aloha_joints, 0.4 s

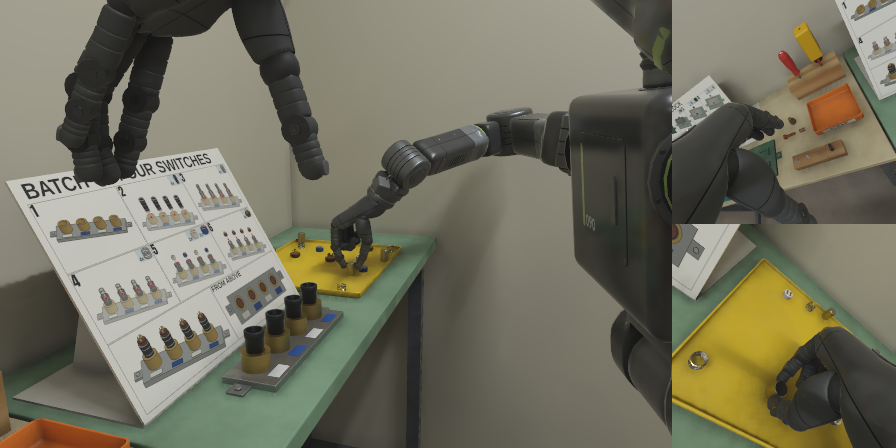R joints 102 82 -105 127 50 -65 69, 437 -351 32, 0 0 -100, 98 -22 0, 6, tips 15 32 124, 15 62 125, 6 43 74, -10 40 66, -21 39 59. L joints 107 72 -56 107 85 -101 33, 439 369 311, 0 0 -100, -100 0 0, 96, tips 15 12 123, 21 -106 124, 4 -106 125, -13 -107 122, -28 -104 102. Torso joints 218. Base. Camera 325 672 343, 13 -97 -22, -99 -13 -2
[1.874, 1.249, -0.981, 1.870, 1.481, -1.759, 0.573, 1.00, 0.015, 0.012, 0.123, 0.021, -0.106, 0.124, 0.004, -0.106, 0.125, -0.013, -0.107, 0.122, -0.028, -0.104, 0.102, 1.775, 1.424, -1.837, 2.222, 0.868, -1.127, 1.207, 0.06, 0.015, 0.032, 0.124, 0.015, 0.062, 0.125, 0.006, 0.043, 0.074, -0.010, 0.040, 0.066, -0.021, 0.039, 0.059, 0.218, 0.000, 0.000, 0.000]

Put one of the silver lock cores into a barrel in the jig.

[1.874, 1.249, -0.981, 1.870, 1.481, -1.759, 0.573, 1.00, 0.015, 0.012, 0.123, 0.021, -0.106, 0.124, 0.004, -0.106, 0.125, -0.013, -0.107, 0.122, -0.028, -0.104, 0.102, 1.781, 1.424, -1.832, 2.223, 0.878, -1.133, 1.201, 0.00, 0.017, 0.047, 0.120, 0.018, 0.048, 0.121, 0.006, 0.044, 0.069, -0.010, 0.040, 0.060, -0.020, 0.039, 0.055, 0.218, 0.000, 0.000, 0.000]
